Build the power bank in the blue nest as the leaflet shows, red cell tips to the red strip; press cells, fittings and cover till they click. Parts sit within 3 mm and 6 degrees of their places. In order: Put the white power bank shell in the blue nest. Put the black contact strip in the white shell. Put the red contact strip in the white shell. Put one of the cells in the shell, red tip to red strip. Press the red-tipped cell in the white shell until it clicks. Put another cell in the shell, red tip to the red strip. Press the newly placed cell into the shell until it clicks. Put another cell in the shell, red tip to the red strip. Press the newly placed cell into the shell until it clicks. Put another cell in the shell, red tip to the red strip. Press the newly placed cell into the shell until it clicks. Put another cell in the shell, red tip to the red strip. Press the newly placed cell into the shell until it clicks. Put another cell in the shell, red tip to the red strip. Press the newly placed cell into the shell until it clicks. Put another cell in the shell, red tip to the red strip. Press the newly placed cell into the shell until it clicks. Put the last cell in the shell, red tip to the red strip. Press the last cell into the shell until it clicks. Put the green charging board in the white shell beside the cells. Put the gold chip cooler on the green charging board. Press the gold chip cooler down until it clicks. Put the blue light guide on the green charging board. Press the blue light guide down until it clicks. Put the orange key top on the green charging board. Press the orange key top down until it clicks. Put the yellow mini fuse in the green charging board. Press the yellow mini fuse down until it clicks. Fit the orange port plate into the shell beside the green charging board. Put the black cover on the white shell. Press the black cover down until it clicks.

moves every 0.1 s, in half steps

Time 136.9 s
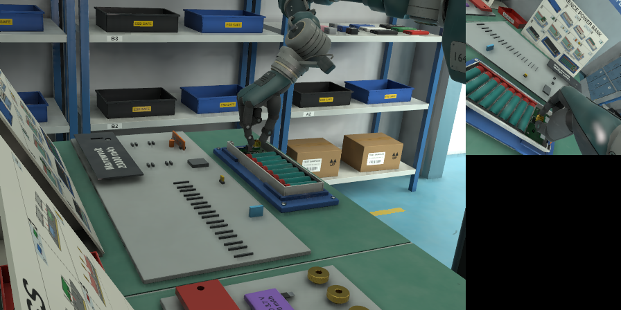C520 R520589519499600499409498458003t515533624i516557625m507545563r490543556l478542551e543517610

hold
hold
R502504498496502498500
R500510498494502498500
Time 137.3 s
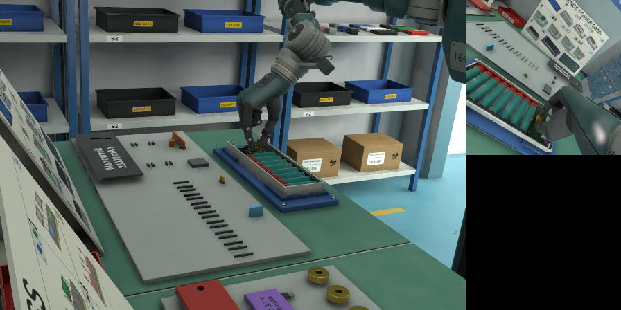C520 R520589519499600498409498458003t515533624i516557625m507545563r490543556l478542551e543517610

R500514498
R502514500
R502512500
R502508498
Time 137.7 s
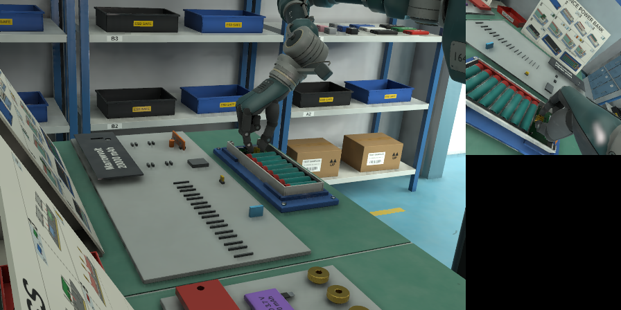C520 R520592519500600496409498459003t515533624i516557625m507545563r490543556l478542551e543519610

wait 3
Rt501505499i501496499
Rt500499500i500499500
Ri500501500
Rt500498500i500501500
